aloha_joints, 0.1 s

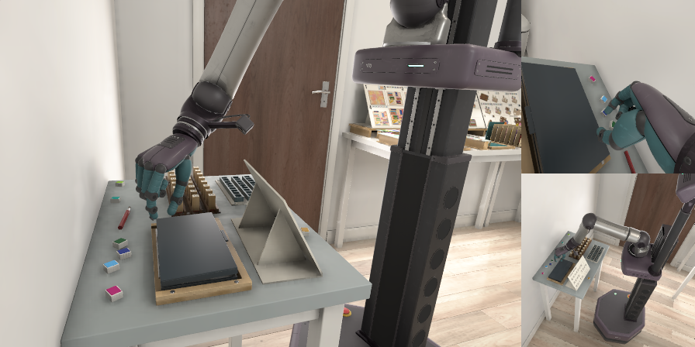R joints -2 76 -21 87 -53 -47 35, 627 -30 70, 16 5 -99, 86 48 17, 15, tips 15 26 124, 15 68 125, 6 43 73, -10 40 65, -21 39 59. Torso joints 850. Base. Camera 774 505 300, -52 -81 -28, -85 53 5
[-0.042, 1.332, -0.373, 1.513, -0.923, -0.820, 0.607, 0.15, 0.015, 0.026, 0.124, 0.015, 0.068, 0.125, 0.006, 0.043, 0.073, -0.010, 0.040, 0.065, -0.021, 0.039, 0.059, 0.850, 0.000, 0.000, 0.000]

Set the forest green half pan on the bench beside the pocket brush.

[-0.148, 1.417, -0.418, 1.307, -0.772, -0.424, 0.683, 0.13, 0.015, 0.027, 0.124, 0.015, 0.067, 0.125, 0.006, 0.043, 0.074, -0.010, 0.040, 0.065, -0.021, 0.039, 0.059, 0.848, 0.000, 0.000, 0.000]
